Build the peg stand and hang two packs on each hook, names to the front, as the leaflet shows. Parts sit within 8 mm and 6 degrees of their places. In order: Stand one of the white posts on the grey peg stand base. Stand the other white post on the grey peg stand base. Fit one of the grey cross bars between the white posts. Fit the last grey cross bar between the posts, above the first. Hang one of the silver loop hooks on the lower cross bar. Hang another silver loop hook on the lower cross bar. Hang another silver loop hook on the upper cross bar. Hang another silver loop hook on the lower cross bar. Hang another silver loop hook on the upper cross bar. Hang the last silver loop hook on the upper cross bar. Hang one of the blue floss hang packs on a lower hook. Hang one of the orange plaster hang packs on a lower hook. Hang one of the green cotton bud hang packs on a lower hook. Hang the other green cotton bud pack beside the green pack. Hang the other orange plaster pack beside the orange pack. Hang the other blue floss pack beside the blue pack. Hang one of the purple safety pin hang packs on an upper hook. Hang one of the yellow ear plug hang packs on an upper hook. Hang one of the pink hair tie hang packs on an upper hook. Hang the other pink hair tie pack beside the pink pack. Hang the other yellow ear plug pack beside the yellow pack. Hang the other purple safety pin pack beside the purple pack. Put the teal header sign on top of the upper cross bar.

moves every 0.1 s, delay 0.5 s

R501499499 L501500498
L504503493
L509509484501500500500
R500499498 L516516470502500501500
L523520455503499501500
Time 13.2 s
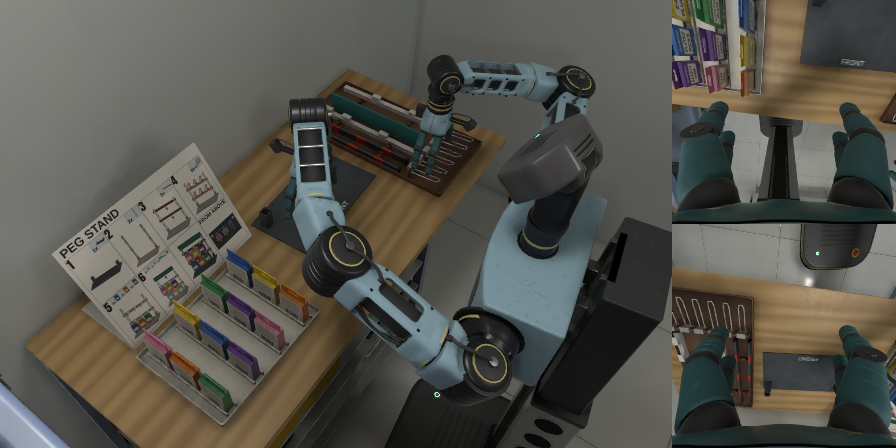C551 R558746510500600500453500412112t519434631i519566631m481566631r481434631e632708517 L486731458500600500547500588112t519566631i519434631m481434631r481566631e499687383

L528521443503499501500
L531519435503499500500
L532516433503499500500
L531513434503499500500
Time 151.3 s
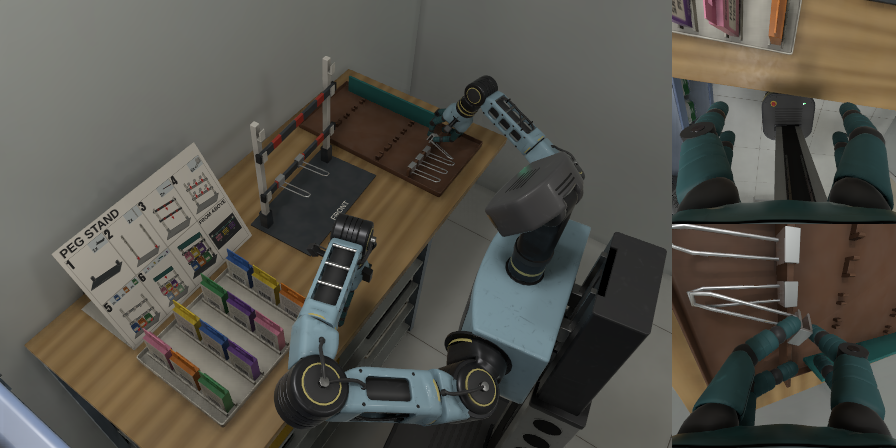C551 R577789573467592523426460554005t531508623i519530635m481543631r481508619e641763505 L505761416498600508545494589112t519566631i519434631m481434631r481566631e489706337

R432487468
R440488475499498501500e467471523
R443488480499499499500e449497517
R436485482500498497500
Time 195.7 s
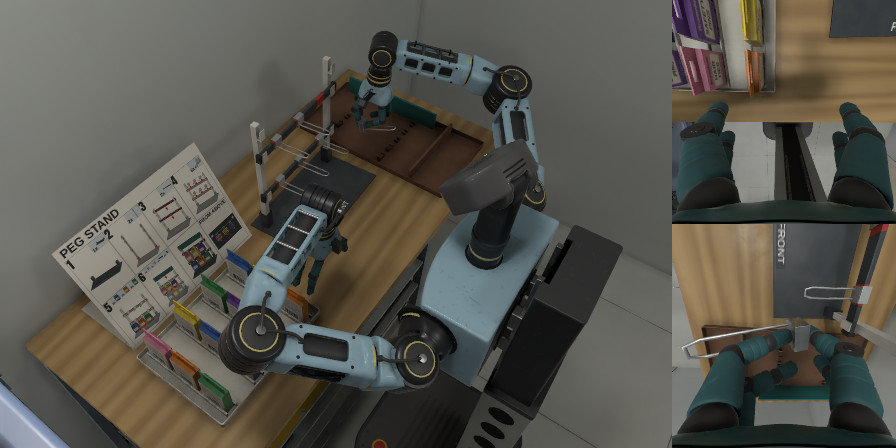C551 R520750543492600501413492549008t519501623i519525635m481543631r481507618e597711523 L491761435498600508556494582112t519566631i519434631m481434631r481566631e466706359

hold
hold
hold
R501499500501500501500
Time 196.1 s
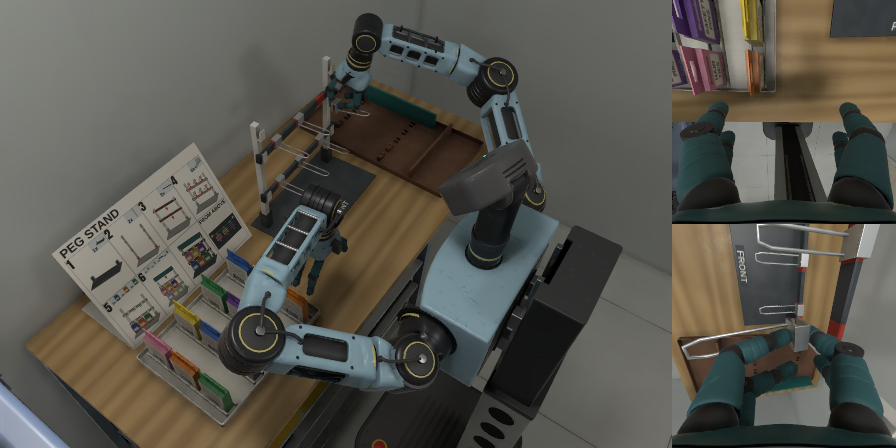C551 R502733544474595515419470550008t519501623i519525635m481543631r481507618e587703519 L491761435499600508556494582112t519566631i519434631m481434631r481566631e466706358

hold
hold
R494501505499500499500
R488503510498500498500
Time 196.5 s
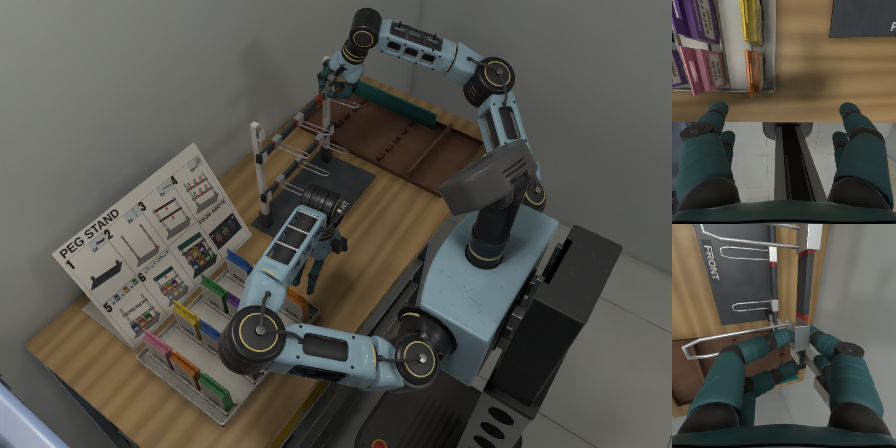C551 R498731548469593520421463550008t519501623i519525635m481543631r481507618e587703519 L491761435499600508556494582112t519566631i519434631m481434631r481566631e466706358

R485507512498500497500
R487510510498500497500
R492513506
R497515502
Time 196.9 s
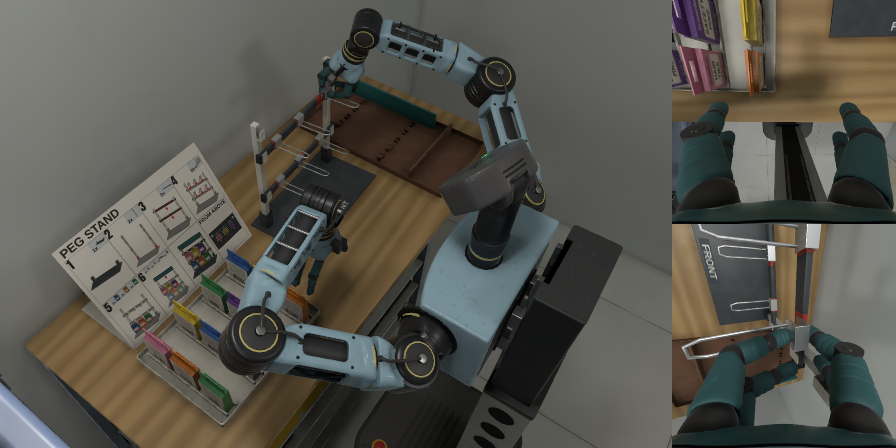C551 R498731548468593520422462549008t519501623i519525635m481543631r481507618e587703519 L491761435499600508556494582112t519566631i519434631m481434631r481566631e466706358

R500516500
R501516499
R501512499
hold
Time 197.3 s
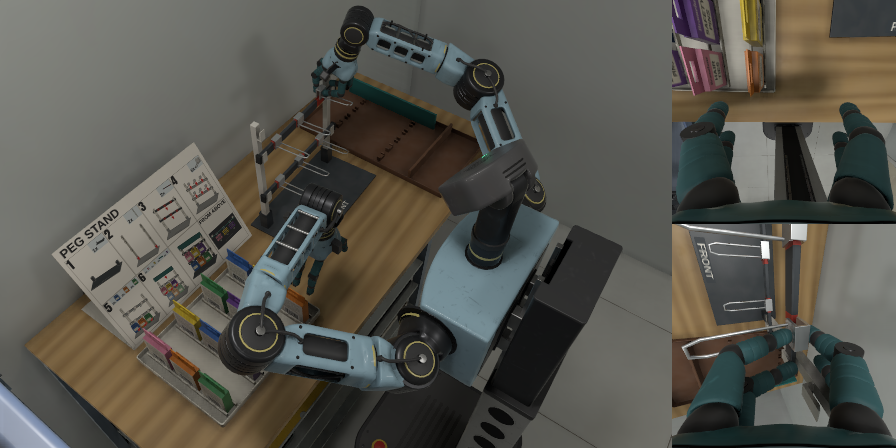C551 R494733552471594517420467550008t519501623i519525635m481543631r481507618e578704517 L491761435499600508556494582112t519566631i519434631m481434631r481566631e466706358

Rr500499503
Rt500502499r500497505
hold
Rr500495506
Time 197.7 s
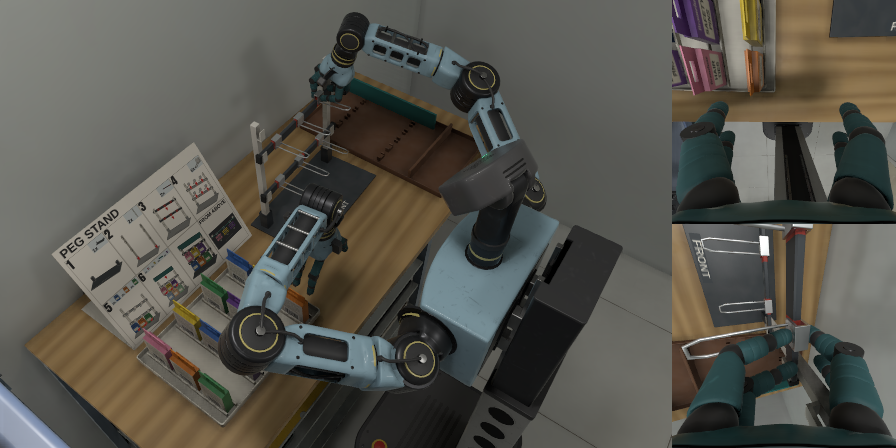C551 R493738553472594518420467550008t519501623i519525635m481543631r481507618e579706518 L491761435499600508556494582112t519566631i519434631m481434631r481566631e466706358

Rt500499500i500518500r500494507
Rt500499500i500521500r500492507
Rt500501500i500521499r500493505
Rt500501500r500500499
R501499498i500501499r500504496
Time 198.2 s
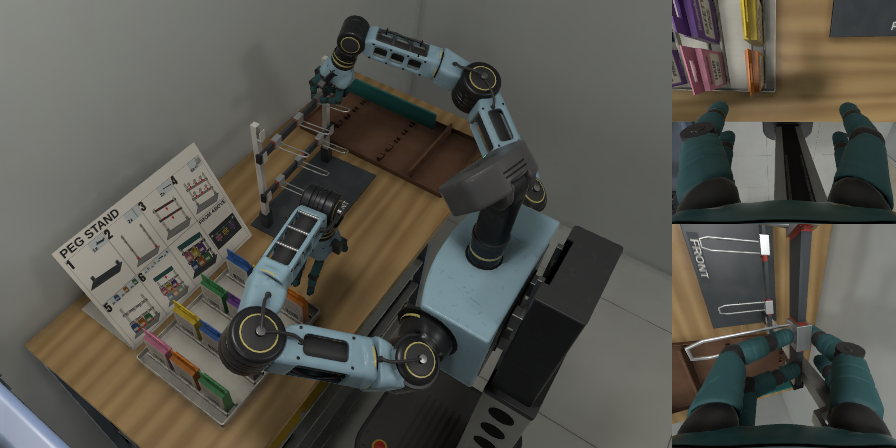C551 R493739552471594518421466551008t519502623i519527635m481543631r481510617e579706519 L491761435499600508556494582112t519566631i519434631m481434631r481566631e466706358

Ri500496500
Ri500495500
Rr500502498
Ri500498500
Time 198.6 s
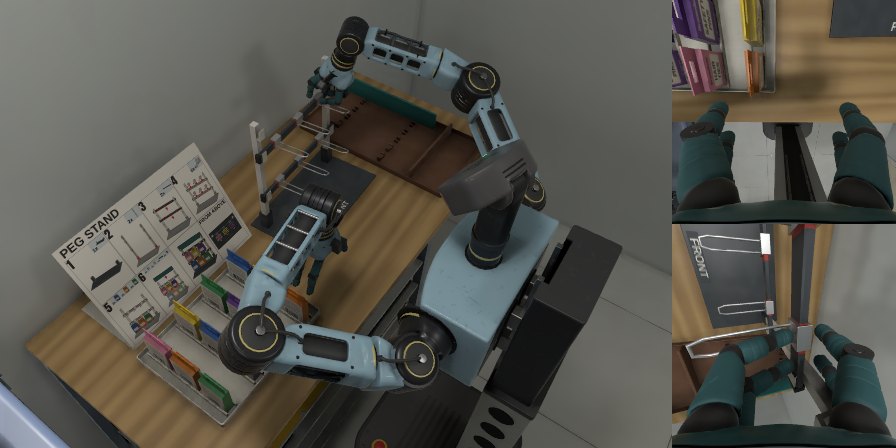C551 R493740553472594518420467550026t519502623i519544635m481543631r481503623e579707519 L491761435499600508556494582112t519566631i519434631m481434631r481566631e466706358

hold
hold
hold
hold
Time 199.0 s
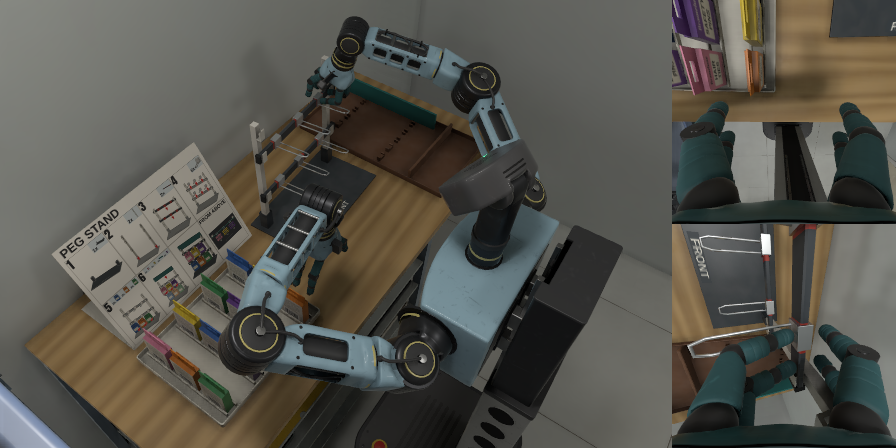C551 R493740553472594518420467550026t519502623i519544634m481543631r481506620e579707519 L491761435499600508556494582112t519566631i519434631m481434631r481566631e466706358

hold
R502499499
hold
hold
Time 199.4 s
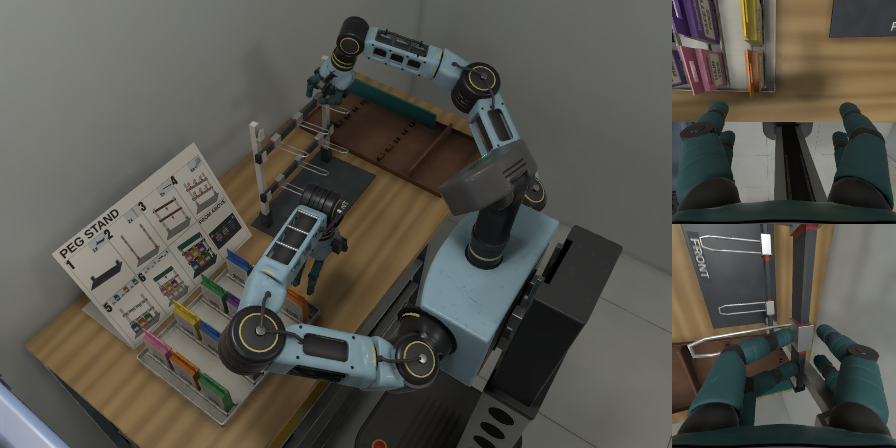C551 R493740553472594517420467550024t519502623i519543634m481543631r481507619e579707519 L491761435499600508556494582112t519566631i519434631m481434631r481566631e466706358

hold
hold
hold
hold
hold
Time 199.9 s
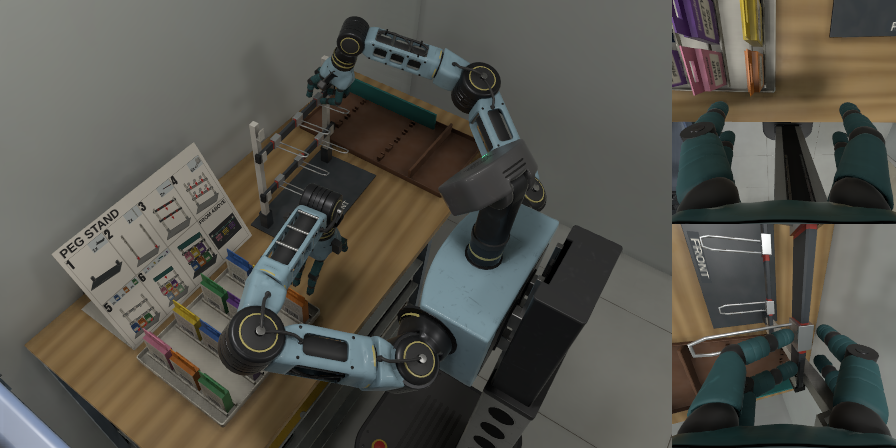C551 R493740553472594517420467550024t519502623i519543634m481543631r481507619e580707519 L491761435499600508556494582112t519566631i519434631m481434631r481566631e466706358

R501489498t500483506i500488497m500488500r500480509
R501479496t500461509i500500497m500499500r500450513
R505470491t500456507i500505497m500505500r500449511e497486494
R509467482500501499500t500467502
R508466467501502498500i500506499
R505467454501504498500
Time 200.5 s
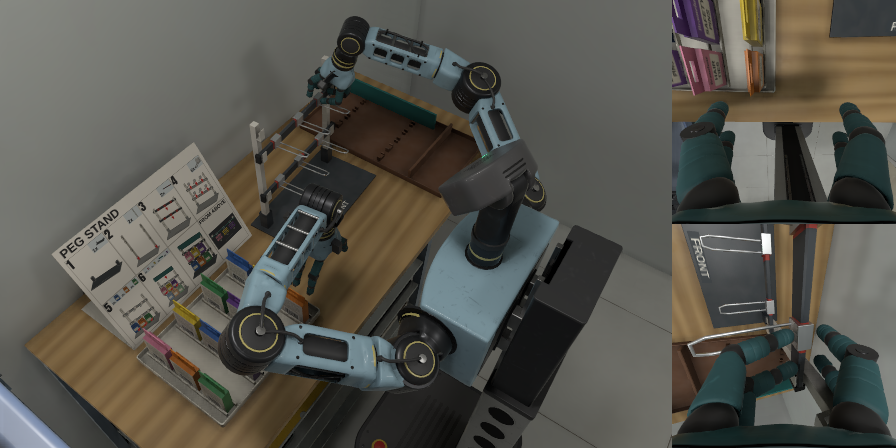C551 R493740553472594517420467550024t519502623i519543634m481543631r481507619e580707519 L491761435499600508556494582112t519566631i519434631m481434631r481566631e466706358

R501474451501504498500
R499482457501504498500
R499490472
R500496485
